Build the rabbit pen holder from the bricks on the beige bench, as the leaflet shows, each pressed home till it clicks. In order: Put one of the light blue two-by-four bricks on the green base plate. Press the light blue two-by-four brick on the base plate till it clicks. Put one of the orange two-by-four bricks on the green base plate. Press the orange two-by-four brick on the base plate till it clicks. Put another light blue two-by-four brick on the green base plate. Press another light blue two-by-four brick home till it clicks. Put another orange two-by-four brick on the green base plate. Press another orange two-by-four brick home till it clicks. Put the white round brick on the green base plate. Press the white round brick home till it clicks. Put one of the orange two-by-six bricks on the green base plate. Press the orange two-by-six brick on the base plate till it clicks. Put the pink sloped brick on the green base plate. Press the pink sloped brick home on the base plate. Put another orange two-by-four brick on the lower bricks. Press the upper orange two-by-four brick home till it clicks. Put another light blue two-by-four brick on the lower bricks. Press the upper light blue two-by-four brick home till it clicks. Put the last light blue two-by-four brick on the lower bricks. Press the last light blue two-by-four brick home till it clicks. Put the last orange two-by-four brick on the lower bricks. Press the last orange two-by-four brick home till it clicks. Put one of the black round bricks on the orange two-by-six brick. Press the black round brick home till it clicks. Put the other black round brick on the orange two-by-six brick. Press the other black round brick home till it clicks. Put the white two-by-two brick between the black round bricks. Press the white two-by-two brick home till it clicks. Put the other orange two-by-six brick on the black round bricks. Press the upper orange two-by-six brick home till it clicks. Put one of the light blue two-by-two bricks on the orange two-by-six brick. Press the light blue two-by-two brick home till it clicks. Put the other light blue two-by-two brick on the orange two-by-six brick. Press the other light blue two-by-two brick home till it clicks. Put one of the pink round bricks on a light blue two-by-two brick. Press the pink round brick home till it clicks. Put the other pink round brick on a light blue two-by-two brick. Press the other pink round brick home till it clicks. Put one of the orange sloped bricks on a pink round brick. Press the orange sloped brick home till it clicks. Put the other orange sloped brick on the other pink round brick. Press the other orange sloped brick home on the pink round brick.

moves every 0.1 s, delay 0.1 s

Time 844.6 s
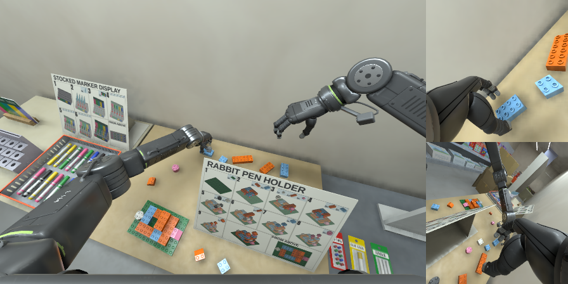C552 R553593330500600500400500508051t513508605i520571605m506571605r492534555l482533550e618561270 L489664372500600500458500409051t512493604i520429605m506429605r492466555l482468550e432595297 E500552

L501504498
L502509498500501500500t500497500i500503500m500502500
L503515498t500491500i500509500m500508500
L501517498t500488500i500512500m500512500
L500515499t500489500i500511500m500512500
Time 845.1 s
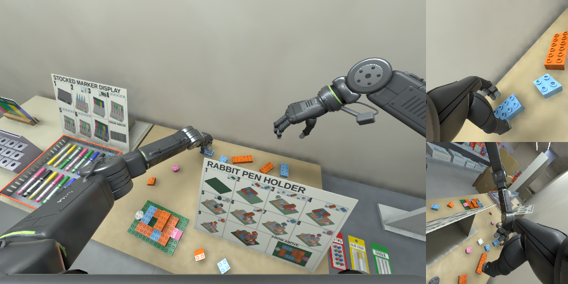C552 R553593330500600500400500508051t513508605i520571605m506571605r492534555l482533550e618561270 L490667371500600500457500410044t512489604i520433605m506432605r492466555l482468550e434596297 E500552

L499511499t501495500i500502500m500502500
Lt502482495i499508498m499507498r500500498l500499498
Lt504465486i498516495m499514494l501500498
Lt505459479i498522492m499520491r500500497l501500498
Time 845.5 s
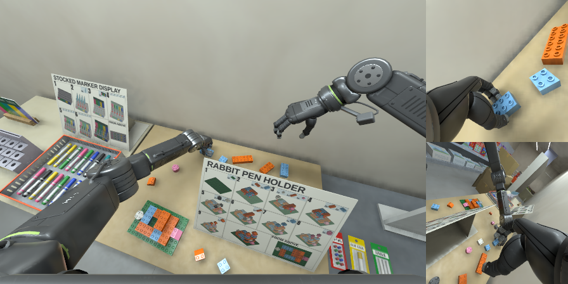C552 R553593330500600500400500508051t513508605i520571605m506571605r492534555l482533550e618561270 L490671372500600500457500410028t513481604i520441605m505440605r492466555l482467550e437597297 E500552

Ll501500498
Lt505459478i497524491m499522490r500500498l500500498
Lt505461480i496523492m499521491r500500498l500500498
Lt504465484i496520494m500518493r500500498l500500498
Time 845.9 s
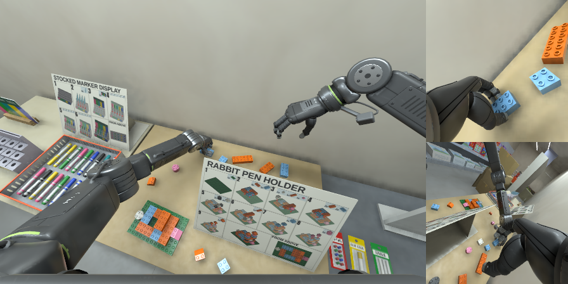C552 R553593330500600500400500508051t513508605i520571605m506571605r492534555l482533550e618561271 L490671372500600500457500410025t513479604i521441605m504441604r492466551l483467547e437597297 E500552

Lt503469487i497517495m501515495r500500498
L496493497t502475491i499514496m500512496r500500498l500500498
L492479496t502479493i499512497m500511497l500499498
L480469490t502481494i499511497m500510497r499499499
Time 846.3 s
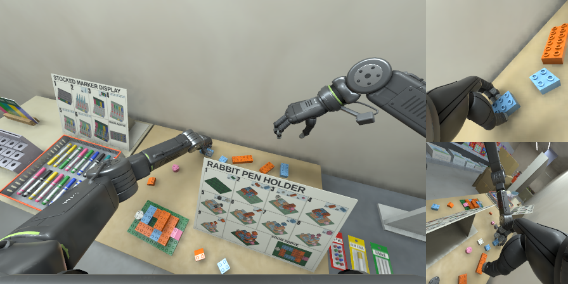C552 R553593330500600500400500508051t513508605i520571605m506571605r492534555l482533550e617561270 L490670371500600500457500410026t512479604i520441605m505441605r492467549l482467544e436597296 E500552

L464467482t502483495m500509497e444489492
L450473473500499500500r500499499l500499499e435490484
L443480466t502481495m499510497r500499499e434490477
L442486460t502476492i498513496m499512496r500499499e436490470
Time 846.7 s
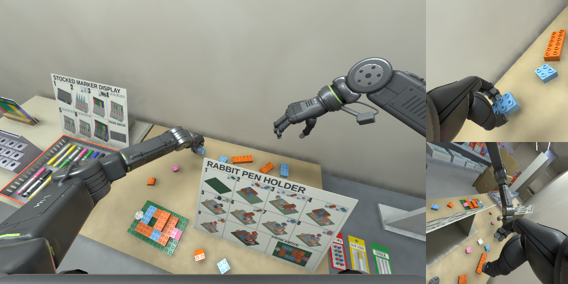C552 R553593330500600500400500508051t513508605i520571605m506571605r492534555l482533550e618560270 L478660366500600501458501409026t512480604i520442605m506441605r492466548l482466543e420595294 E500552

L444488456t503472490i498515496m499513495r500499499l500499500e440488466
L448490452499499500500t504469488i498516495m499514494r500499499e443486462
L452490448t504467487i498517495m499515494
L456490444t504468487
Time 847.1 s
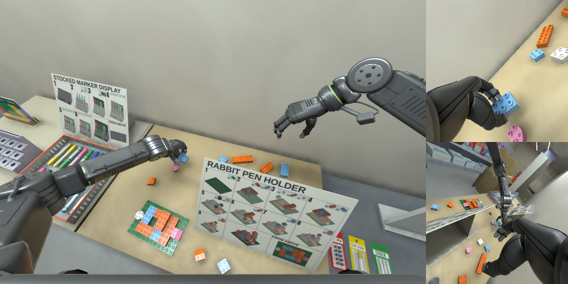C552 R553593330500600500400500508051t513508605i520571605m506571605r492534555l482533550e618561270 L461656352500600501459501409026t512480604i520442605m505442605r492464547l482465543e400591283 E500552

L461490440t504469488i498516495m500514495
L466489437499499500500t503472489i499515495m500513495
L471489434t503474491i499514496m500512496
L477490432t502476492i499513496m500511496
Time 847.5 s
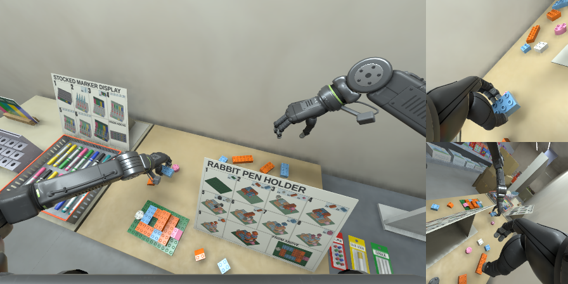C552 R553593330500600500400500508051t513508605i520571605m506571605r492534555l482533550e618561271 L448653333499600501459501409026t512480604i520442605m505441605r492464547l482465543e385586268 E500552

L483491431t502478493i499512497m500510497
L488495431499499499500t502479494i499511497m500509497
L492500433t502480494i499510497
L496508444t502481495m500509497
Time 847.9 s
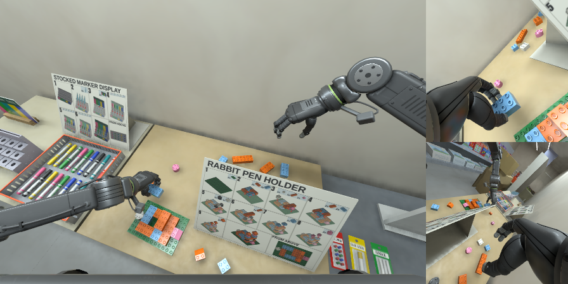C552 R553593330500600500400500508051t513508605i520571605m506571605r492534555l482533550e618561271 L442650311500600501460501408026t512480604i520442605m505441605r492464547l482465543e375578254 E500552

L498515462499500500500t502482495
L500517480t502478493i498511497m499510496
L500513492t503475492i498512497m499511496
L500508497t504471489i498515496m499513495
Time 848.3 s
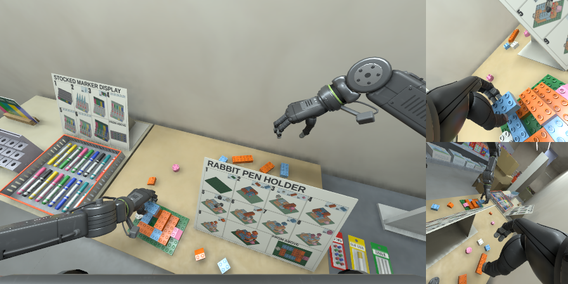C552 R553593330500600500400500508051t513508605i520571605m506571605r492534555l482533550e618561271 L442655300500600500461500408026t512480604i520442605m505441605r492464547l482465543e373575247 E500552

Lt504467487i498517495m500515494
Lt504468487
hold
Lt503472489i498515495m499513495
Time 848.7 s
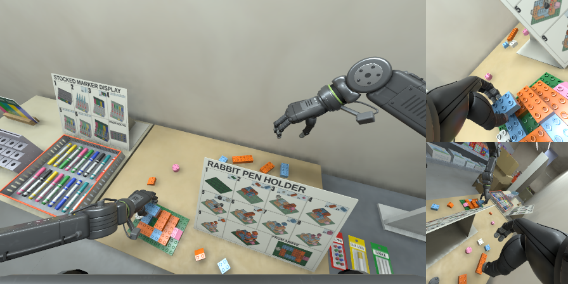C552 R553593330500600500400500508051t513508605i520571605m506571605r492534555l482533550e618561271 L442656299500600500461500408026t512480604i520442605m506441605r492464547l482465543e373576247 E500552

Lt503475491i499513496m499512496
Lt503477493i499512497m499510497
Lt503479494i499511497
L501499499t502480494m499509496
Lt502482495i498510497m499509497
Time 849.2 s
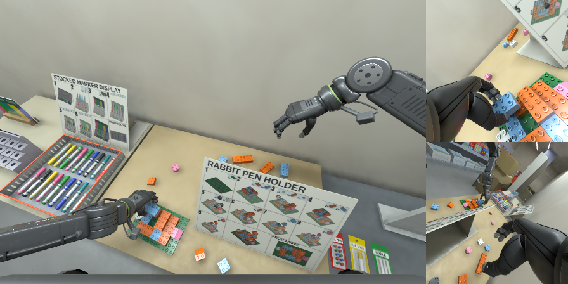C552 R553593330500600500400500508051t513508605i520571605m506571605r492534555l482533550e618561271 L442656299500600500461500408026t512480604i520442605m506441605r492464547l482465543e373577247 E500552

L501500499m499508497
Lt502477493i499511497m500510497
Lt503473491i499514496m500512496
Lt504469488i498516495m499514494
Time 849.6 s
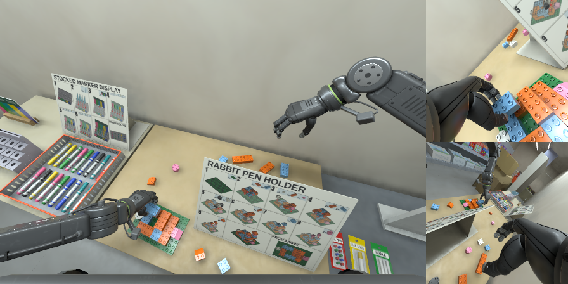C552 R553593330500600500400500508051t513508605i520571605m506571605r492534555l482533550e618561271 L442656299500600500461500408026t512480604i519442605m505441605r492464547l482465543e373577247 E500552

Lm499515494
Lt503470489m499514495
L501499500t503471489m500513495
L501500501499499500500t503472489i499515495
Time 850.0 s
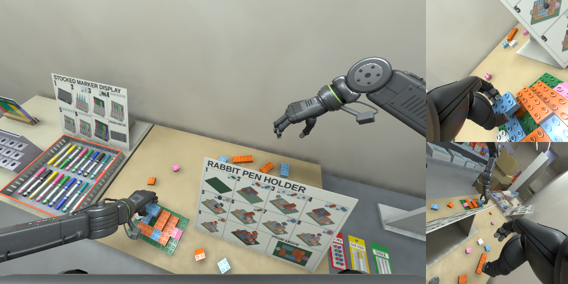C552 R553593330500600500400500508051t513508605i520571605m506571605r492534555l482533550e618561271 L442656299500600500461500408026t513480604i519442605m505442605r492464547l482465543e373577247 E500552

L501504501t503474491i499514496m500512496
L501509500t502475491i499513496m499511496
L501513499500500499500t502476492
L500514498t502477493i499512497m499510496e504507503
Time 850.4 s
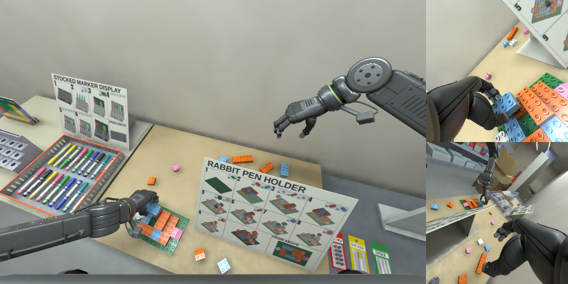C552 R553593330500600500400500508051t513508605i520571605m506571605r492534555l482533550e618561271 L442658300500600499461499408026t512480604i519442605m506441605r492464547l482465543e374578248 E500552

L501511498t502478493e504506504
L503508498i499511497
Lt502479494
L502503498
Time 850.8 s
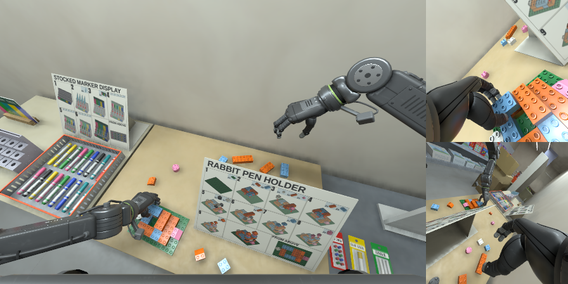C552 R553593330500600500400500508051t513508605i520571605m506571605r492534555l482533550e618561271 L443662300501600499461500408026t512480604i520442605m505441605r492464547l482465543e375580248 E500552

L500503499t502477492i499513496
L500504499
L500504499t503474491i498513496m500512496
Lt503469488i498515495m500514495
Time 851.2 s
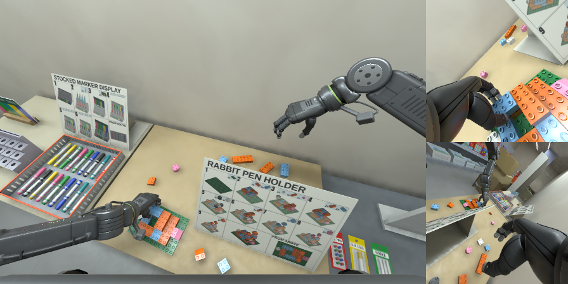C552 R553593330500600500400500508051t513508605i520571605m506571605r492534555l482533550e618561271 L443663299501600499461499408026t512480604i520442605m505441605r492464547l482465543e375581249 E500552

Lt504467487i498517495m500515494
hold
Lt503469488i498516495m499514495
Lt503471489i499515495m499513495
Lt503473490i499514496m499512496
Lt503474491i499513496m500511496
Lt501486497i499507499m500506499
L500500499t499500500i499500500m500501500
L500499499t500501500i500499500m500499500
Lt500501500i500499500m500499500
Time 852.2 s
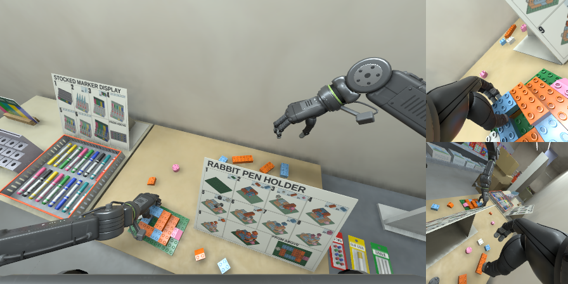C552 R553593330500600500400500508051t513508605i520571605m506571605r492534555l482533550e618561271 L443663299501600499461500408028t512482604i519441605m505441605r492464547l482465543e375581249 E500552

L500498499t500501500i500498500m500498500
L500496499t500502500i500497500m500497500
L500491499t500505500i500495500m500495500r500500502l500501503
L500485499t501504500i500497500r500501503l500501502
L499483494499500501500t501504500i500496500m500496500r500502506l501502505
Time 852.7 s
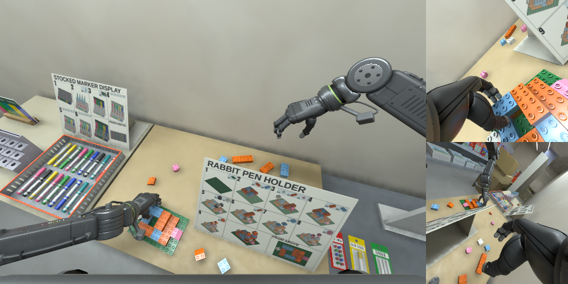C552 R553593330500600500400500508051t513508605i520571605m506571605r492534555l482533550e618561271 L443662299501600499461499408035t512485604i520437605m505437605r492464547l482465543e375581248 E500552

L495485486496501502500t500506500i500493500m500493500r500501503l500501503
L493490480494501503500m500495500l500500503
L492496479494501503500r500500502l500500501
L494501484495501502500m500499500l500500501
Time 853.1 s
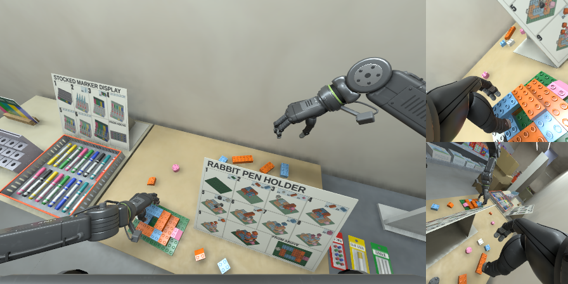C552 R553593330500600500400500508051t513508605i520571605m506571605r492534555l482533550e618561271 L442657296499600496461496408048t512491605i520430605m505430605r492466552l482467548e373576247 E500552

L496504490l500500501
L498506495r500500502
L500508498
L500510499l501501501
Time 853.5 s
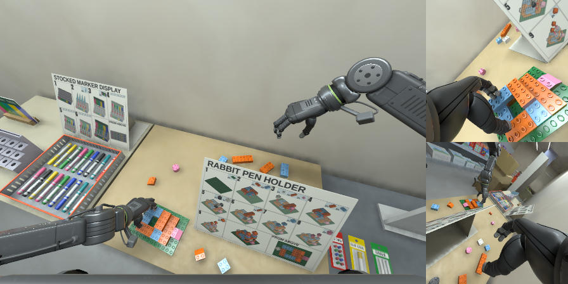C552 R553593330500600500400500508051t513508605i520571605m506571605r492534555l482533550e618561271 L440658292497600492460491409051t512492605i520429605m505429605r492466554l482466549e373575247 E500552

L500513499
L500515499
L499517498
L499517498i501499500m500499501
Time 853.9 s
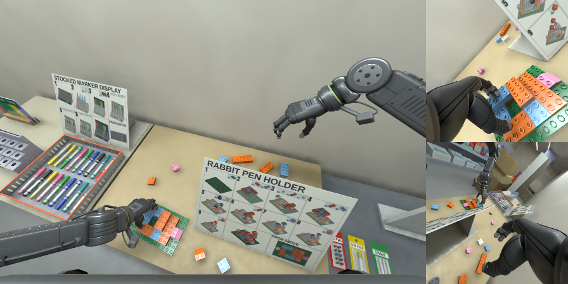C552 R553593330500600500400500508051t513508605i520571605m506571605r492534555l482533550e618561271 L440661293497600493460493409050t512492605i519429605m505430604r492466555l482467550e373577247 E500552

Lm501497502
Li502496501
Li502494502m501494503
Lm501492503
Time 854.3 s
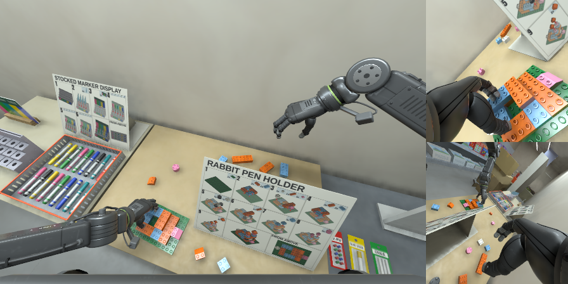C551 R553593331500600500400500508051t513508605i520571605m506571605r492534555l482533550e617561272 L441662294498600495460495409047t512492605i519433604m505433604r492466555l482467550e373578247 E500552

Li502492502
L498513497i503491501m501490502
L498509497m501489502
L499504496i503490501m501489502
L499501496i503490501m501489502
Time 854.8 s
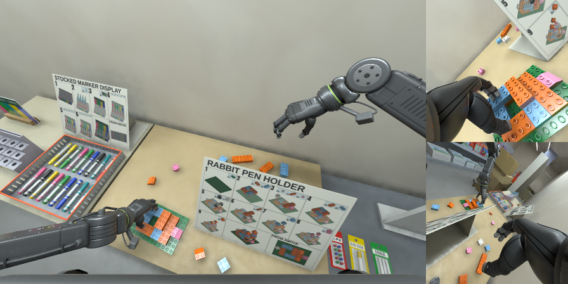C552 R553593331500600500400500508051t513508605i520571605m506571605r492534555l482533550e617561272 L440661293498600495460495408048t512492605i519431605m505432605r492466555l482467550e373577247 E500552

L500498497497500502500
L500496498m500491501
L501493499m500493501
L500488499i501498499m500497500
